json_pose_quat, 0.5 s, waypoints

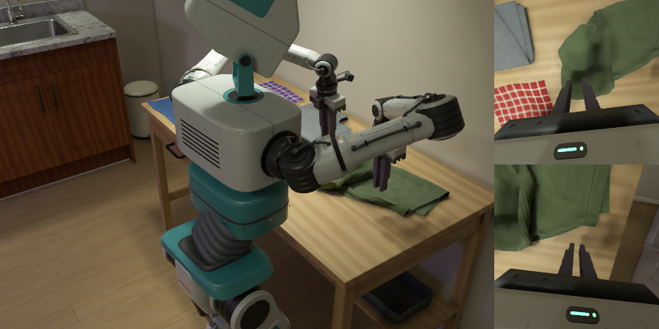R 453 -160 912, 7 -1 -100, -8 -100 0, 13. L 505 113 948, 11 -1 -99, -9 -100 0, 25. Base. Camera -613 -928 1771, 51 68 -53, 79 -61 -2
{"right": {"position": [0.453, -0.160, 0.912], "rotation": [0.001, 0.999, -0.042, 0.035], "gripper": 0.013}, "left": {"position": [0.505, 0.113, 0.948], "rotation": [0.002, 0.997, -0.044, 0.055], "gripper": 0.025}, "base": [0.000, 0.000, 0.000]}

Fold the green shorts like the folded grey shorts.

{"right": {"position": [0.516, -0.158, 0.881], "rotation": [-0.002, 0.999, -0.041, 0.003], "gripper": 0.000}, "left": {"position": [0.437, 0.133, 0.883], "rotation": [0.000, 0.999, -0.044, 0.000], "gripper": 0.000}}
